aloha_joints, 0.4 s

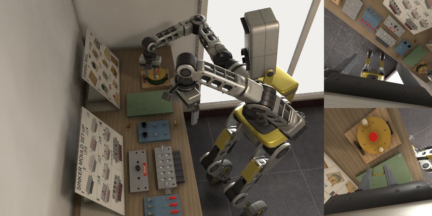R joints 69 104 -72 105 -86 86 -46, 289 -528 941, 0 -1 -100, -73 68 -1, 33. L joints 143 -5 -126 34 -30 116 -144, 446 41 1303, 0 0 -100, 0 -100 0, 110. Torso joints 388. Base. Camera 861 649 2166, -31 -58 -76, -86 50 -3
[2.499, -0.088, -2.191, 0.593, -0.518, 2.019, -2.517, 1.00, 1.206, 1.821, -1.259, 1.838, -1.504, 1.504, -0.795, 0.30, 0.388, 0.000, 0.000, 0.000]

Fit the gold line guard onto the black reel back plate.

[2.501, -0.085, -2.192, 0.603, -0.517, 2.012, -2.515, 1.00, 1.209, 2.111, -1.370, 1.951, -1.443, 1.396, -0.092, 0.21, 0.389, 0.000, 0.000, 0.000]
